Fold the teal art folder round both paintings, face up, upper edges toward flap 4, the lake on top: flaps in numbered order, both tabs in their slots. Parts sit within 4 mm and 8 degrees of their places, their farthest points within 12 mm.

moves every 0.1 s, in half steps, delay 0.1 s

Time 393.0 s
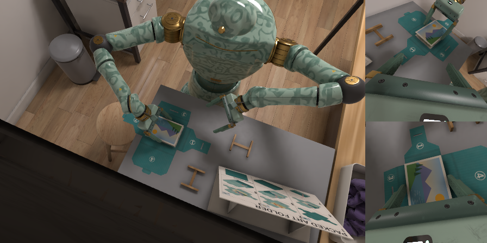C570 R485763335560577476463500407104e417713412 L533741342425564483478500598110e640677345

R502512501
R500508503
R502504501
R500502500
R500500500500498500500
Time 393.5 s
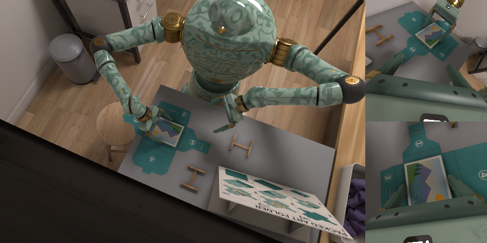C570 R485765335560577476463500407104e417714411 L533741342425564483478500598110e640677345

hold
hold
R500498503500500500510 L499508492499506494500e495502496
L499518482498514489500e487492498
L498526469497522483500e470478500
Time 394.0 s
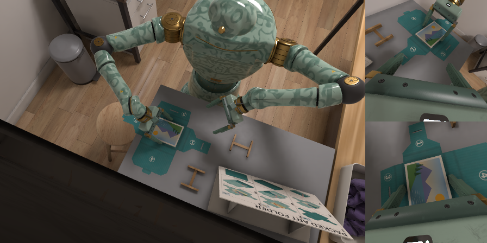C570 R485765335560577477464500407110e417714411 L532743341426566485481500598110e639677344

L496530458495526479500e465484494
R500496500 L494534451495530479460e473524475
R500490500 L495540446498536476460e481564459
R497484500498500499500 L497542446499540477467
R487478508498500493500 L496542445499544477500
